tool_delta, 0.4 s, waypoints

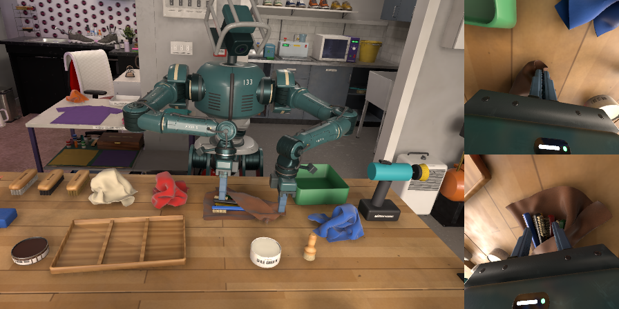R 0 558 882, -2 96 -28, 5 28 96, 42. L 187 571 840, 0 100 1, 3 1 -100, 3. Base. Camera 604, 2 43 90, 100 -6 0

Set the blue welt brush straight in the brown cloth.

R504499476 L500500500500500500497 B500500500
